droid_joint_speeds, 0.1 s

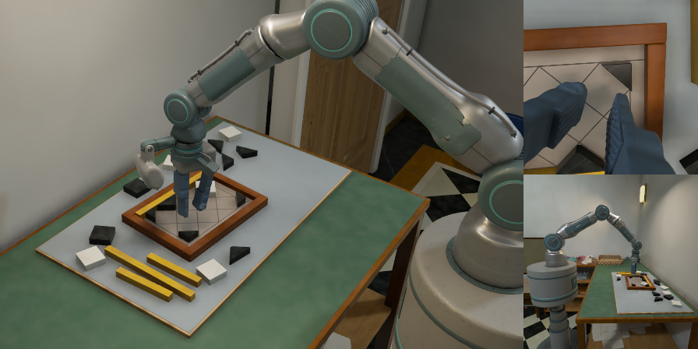R joints -9 53 82 7 46 28, 656 125 82, -3 8 -100, 40 91 6, 23. Torso joints 231. Base. Camera -73 1024 972, 43 -71 -56, -83 -55 6

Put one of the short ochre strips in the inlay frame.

[-0.45, -0.07, 0.17, -0.17, -0.04, -0.23, 0.75, 0.000, 0.000, 0.000, 0.00]
